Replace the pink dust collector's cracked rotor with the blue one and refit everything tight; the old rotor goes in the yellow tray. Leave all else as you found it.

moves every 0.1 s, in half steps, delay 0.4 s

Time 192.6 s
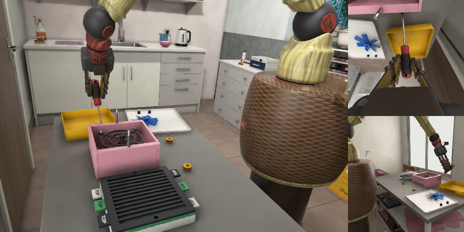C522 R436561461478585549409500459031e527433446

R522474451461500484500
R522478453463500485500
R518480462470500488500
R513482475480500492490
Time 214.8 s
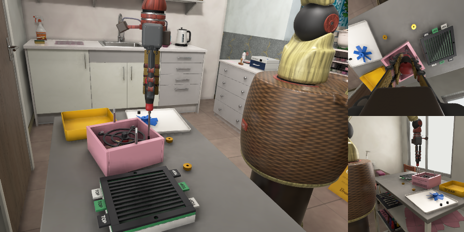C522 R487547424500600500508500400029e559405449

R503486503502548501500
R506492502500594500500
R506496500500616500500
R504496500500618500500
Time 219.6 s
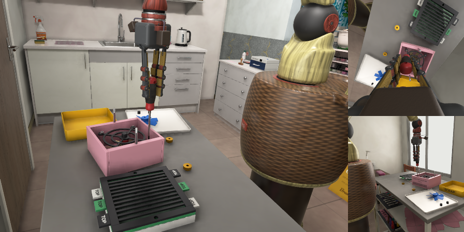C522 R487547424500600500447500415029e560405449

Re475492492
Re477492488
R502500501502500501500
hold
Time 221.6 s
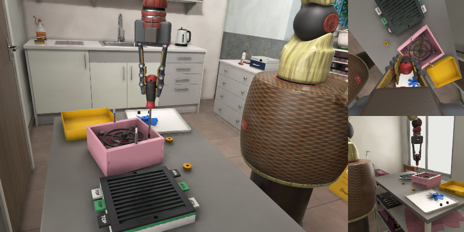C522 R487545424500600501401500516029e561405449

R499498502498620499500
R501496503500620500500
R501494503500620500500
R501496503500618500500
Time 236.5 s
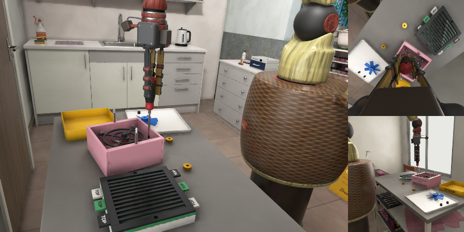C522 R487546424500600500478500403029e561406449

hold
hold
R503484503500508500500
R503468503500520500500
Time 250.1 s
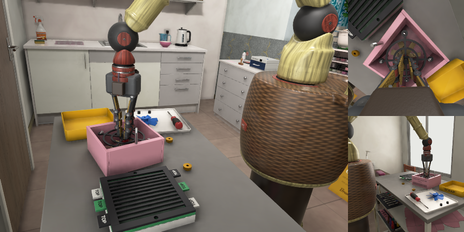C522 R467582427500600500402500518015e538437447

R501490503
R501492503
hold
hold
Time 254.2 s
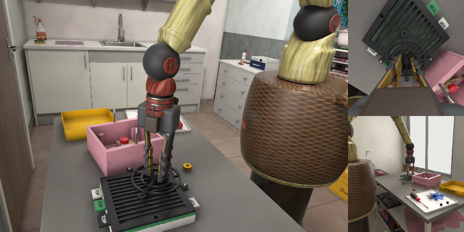C522 R495590388500600500406500535027e550437424

R501424503500580500500
R501418503500594500500
R500420504500596500500
R495434511501592498500
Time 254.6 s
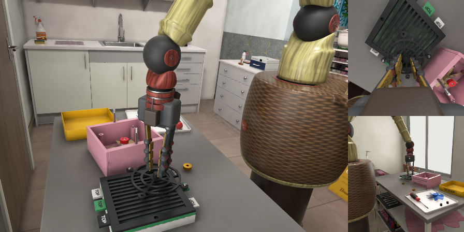C522 R496584388500600500410500543027e551435425

R487452521501588498500
R474470537501588498500
R465484553500592500500
R461494562500596500500
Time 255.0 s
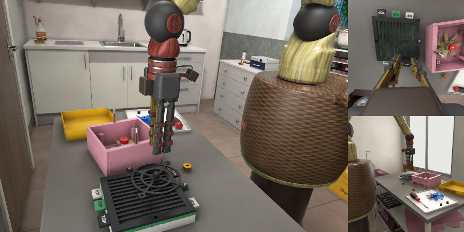C522 R495568389499600500458500591034e557424429

R457496567500598500500
R457496569500598500500
R457494569500600500500
R457496569502600501500
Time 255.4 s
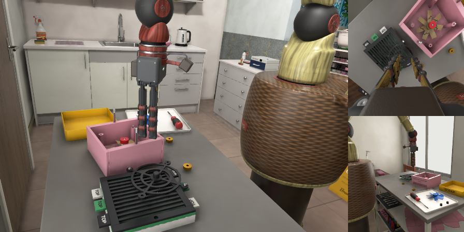C522 R489563398500600500525500597034e557421434

R457498567502598501500
R459500563502596501500
R464502556500592500500
R474518543500588500500
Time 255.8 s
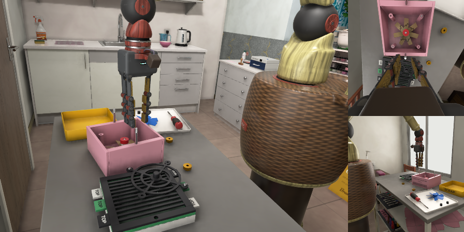C522 R478562412501600499584500554034e551422441

R481532531501586503500
R493552517502590501500
R500562506502590501500
R503558503502576501500
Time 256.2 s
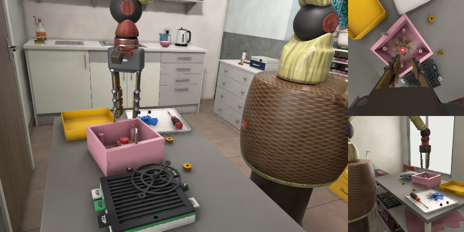C522 R469564425501600499599499485034e546424447

R502542501499558502500
R504520502499532502500
hold
hold
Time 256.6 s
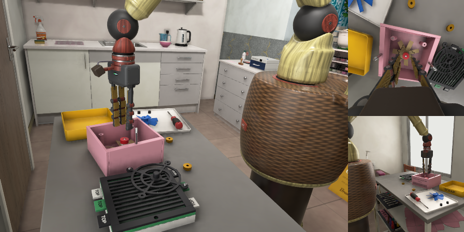C522 R467576427501600500569500428034e540431447

hold
R501510503500512500500
R503522503500524500500
R503528503500518500500
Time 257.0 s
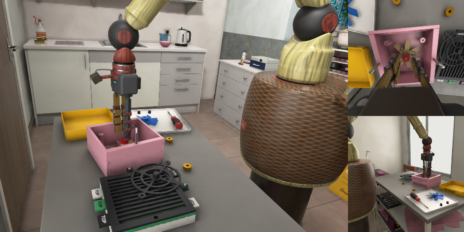C522 R467580427500600500553500415034e538435447

R502522501
R504512502
hold
hold
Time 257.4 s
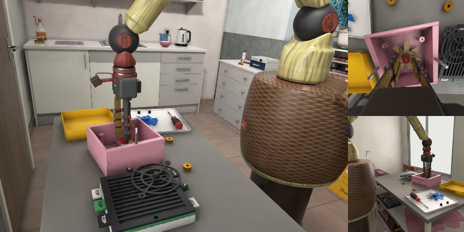C522 R467584428500600500544500410034e537436446

R501496503499500502484
hold
R501496503500500500500
hold
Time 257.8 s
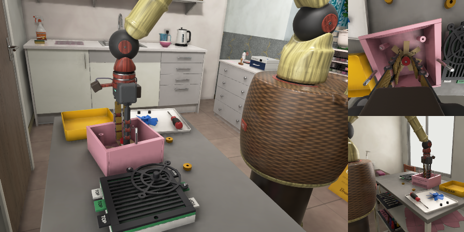C522 R467587428500600500543500410034e535439446

hold
hold
hold
hold
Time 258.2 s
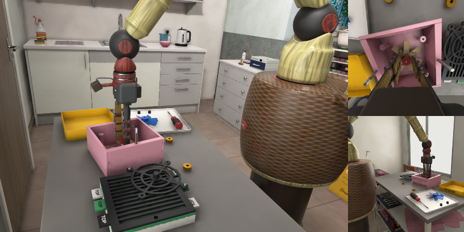C522 R467587428500600500543500410032e535439446

hold
R503496503500500500490
hold
hold
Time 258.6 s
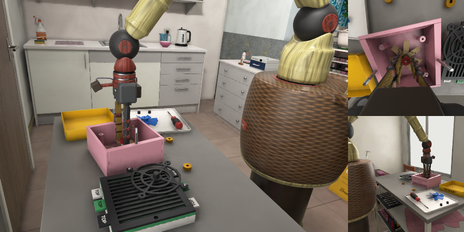C522 R467587427500600500543500410025e535439446

hold
hold
hold
R501498503500488500500
R501500503500470500500
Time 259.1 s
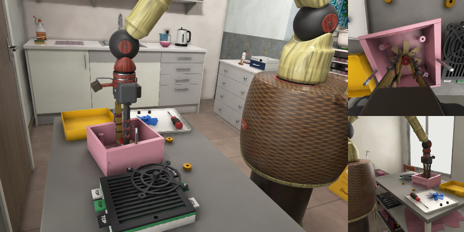C522 R467587427500600500543500410024e535439446

R503500503500434500500
R503500503500408500500
R503500503500434500500
R503500503500474500500
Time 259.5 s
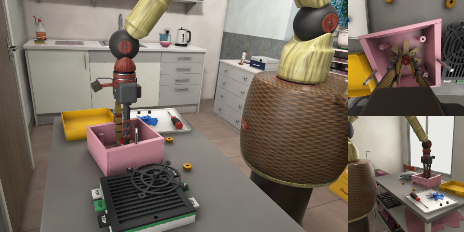C522 R467587427500600500546500411024e535439446

hold
hold
R501498503499452502509
R501498503499404502500
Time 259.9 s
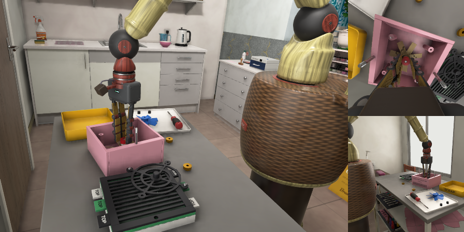C522 R467587427500600500582500443024e535439446

R501496503499386502500
R501496503499384502500
R501496503499386502500
R501496503499390502500
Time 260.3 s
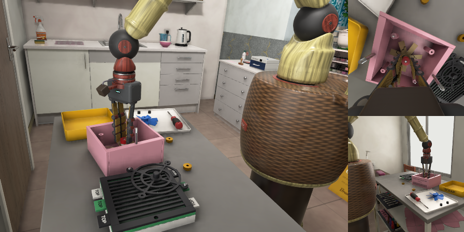C522 R467587427500600500590500457024e535439446

R501496503499392502500
R502496501499392502500
R504496502499392502500
R504496502499390502500
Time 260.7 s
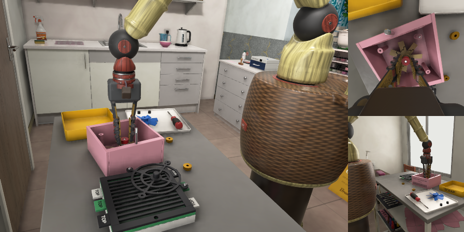C522 R467587428501600500591500540025e535439446

R504496502500390500500
R504496502500392500500
R504496502500392500500
R504496502500392500500
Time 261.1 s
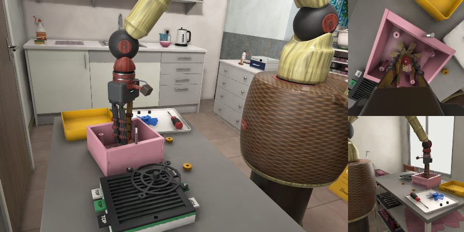C522 R467587428500600500534500594025e535439446

R504496502500392500500
R504496502500392500500
R504496502500390500500
R504496502500390500500
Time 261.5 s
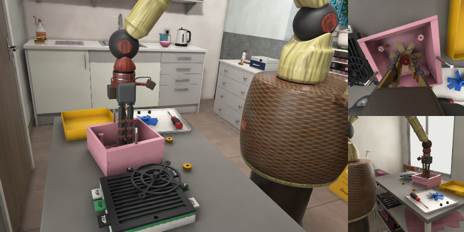C522 R467587428500600500454500589025e535438446

R506496502500392500500
R505496504499392502500
R505496504499392502500
R505496504500392500500
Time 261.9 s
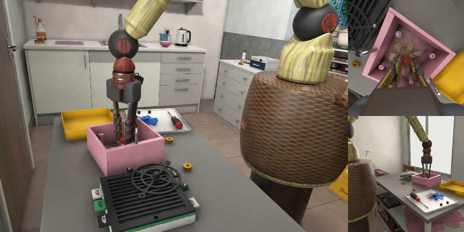C522 R467587427500600500404500527025e535438446

R505496504502390501500
R505496504500390500510
R503496503500392500509
R503496503500400500500
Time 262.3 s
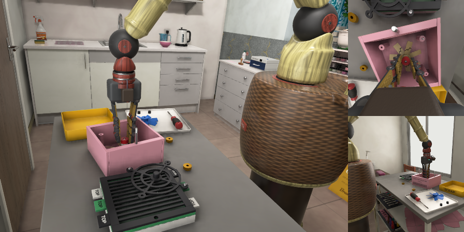C522 R467587427500600500414500449025e535438446

R503496503500436500500
hold
Re511522500
R502496501499500502500
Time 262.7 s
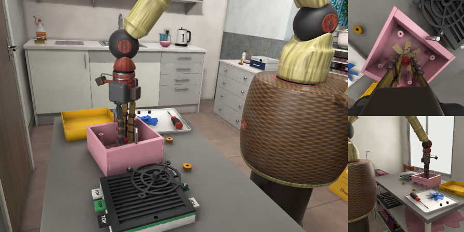C522 R467587427500600500479500402025e535438446

hold
hold
hold
R501498503500548500500
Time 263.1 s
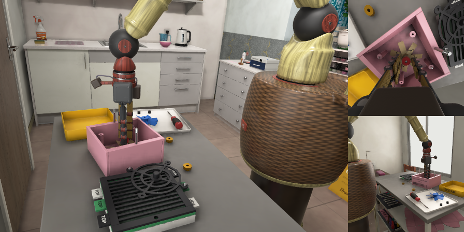C522 R467587428500600500507500400034e536439446

R501496503500594500500
R503496503501610498500
R504496502500612500500
R504498502500612500500
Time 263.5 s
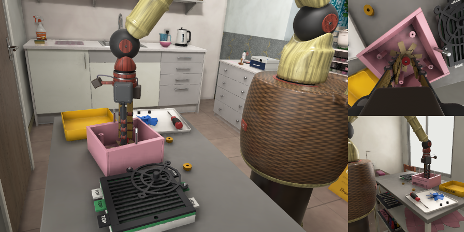C522 R467587427500600500507500400034e536439446

R502496501500612500500
R501496503500612500500
R501496503500612500500
R503496503500612500500
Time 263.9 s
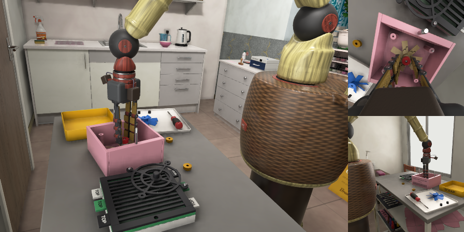C522 R467587428500600500436500423034e536439446

R504496502498612499500
R502496501498612499500
R501496503500612500500
R501496503500612500500
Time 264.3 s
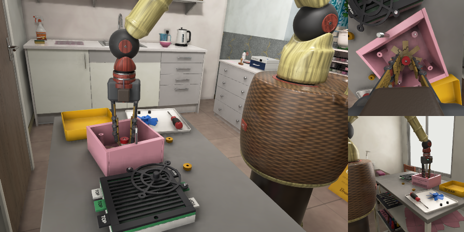C522 R467587428500600500400500496034e536439446

R504496502500614500500
R504496502500614500500
R502496501500612500500
R501496503498612499500
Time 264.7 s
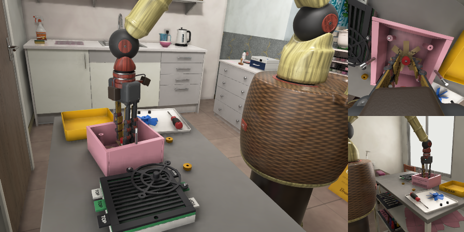C522 R467587428500600500431500572034e536439446

R501496503498612499500
R501496503500612500500
R502496501500612500500
R504498502500612500500
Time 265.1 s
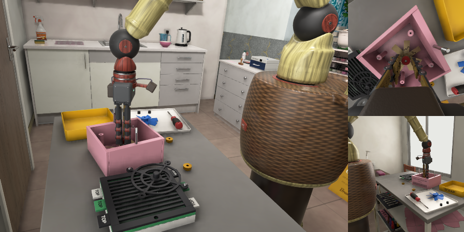C522 R467587428500600500509500600034e536438446

R504498502500612500500
R501496503500612500500
R501496503500612500500
R504496502500612500500
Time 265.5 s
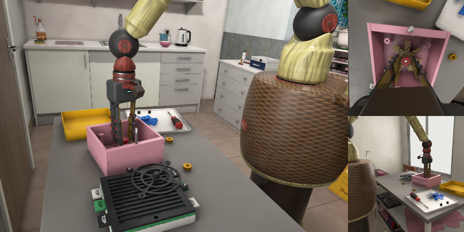C522 R467586428500600500580500560034e535438446

R504496502500612500489
R502496501500612500500
R501498503500604500500
R501498503500566500500
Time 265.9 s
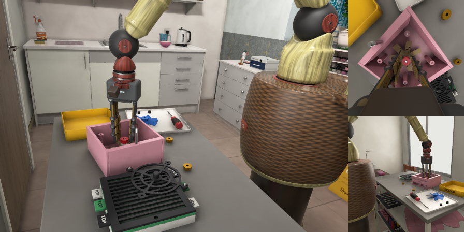C522 R467587428500600500598500479034e535438446

R502496501499516502500
R504496502499456502500
R504496502500410500500
R503496503500390500500
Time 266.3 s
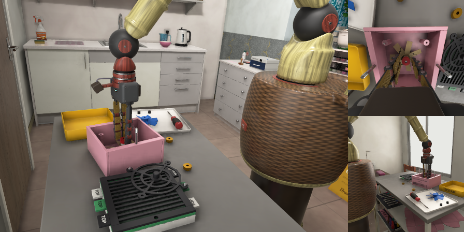C522 R467587428500600500552500414034e535438446

R503496503500388500500
R503496503500388500500
R503496503500388500500
R503496503500388500500
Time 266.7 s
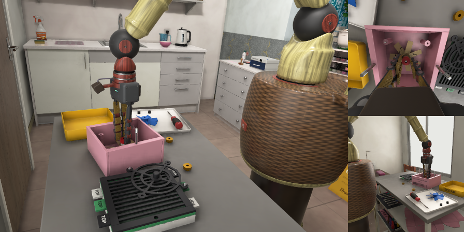C522 R467587427500600500570500429025e535438446

R503496503500388500500
R503496503500388500500
R503496503500388500500
R503496503500386500500
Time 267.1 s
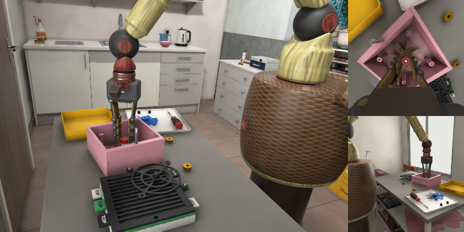C522 R467587427500600500600500505025e535438446

R503496503500386500500
R503496503500388500500
R503496503500388500500
R503496503500388500500
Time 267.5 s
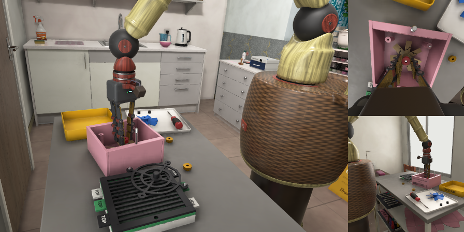C522 R467587427500600500562500578025e535438446

R503496503500388500500
R503496503500388500500
R503496503501388503500
R503496503501388503500
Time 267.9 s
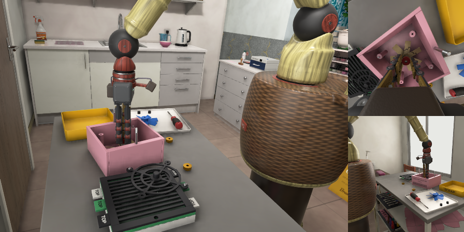C522 R467587427500600500483500598025e535438446

R503496503500386500500
R503496503500386500500
R503496503500388500500
R503496503502388501500
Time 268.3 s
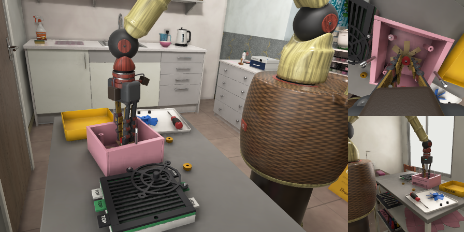C522 R467586427500600500415500553025e535438446

R503496503501388503500
R503496503499388502500
R503496503500388500509
R503496503500388500500
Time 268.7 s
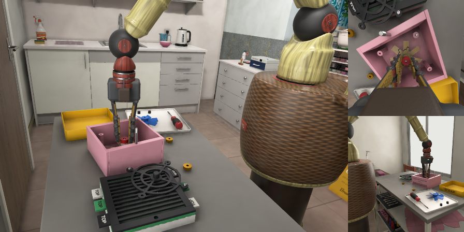C522 R467586427500600500404500471025e535438446

R503496503500394500500
R503496503500434500500
Re514524503
R502494501499496502500
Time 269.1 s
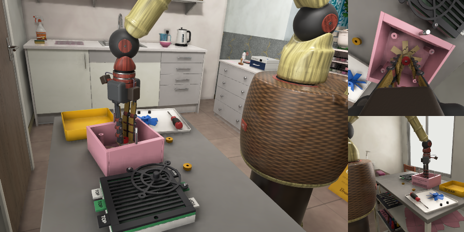C522 R467586427500600500458500409025e535438446

hold
R502496501
hold
hold
